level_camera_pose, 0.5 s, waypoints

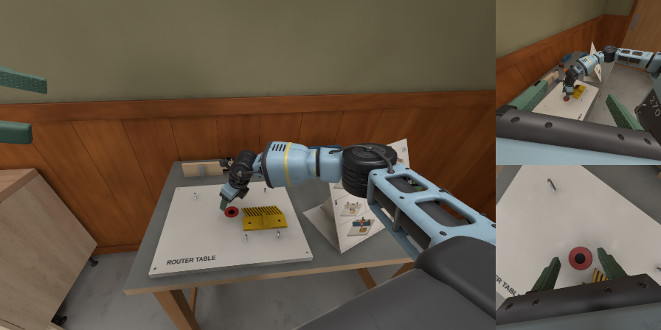R -70 512 493, -29 94 19, 55 0 83, 70. L -261 65 217, 74 40 53, 49 21 -84, 110. Base. Camera 592, 0 57 82, 100 0 0
R483628373471594519555500583070 L435516304574540553549521416110 B500500500

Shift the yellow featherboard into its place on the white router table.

R483624373471594520556500583070
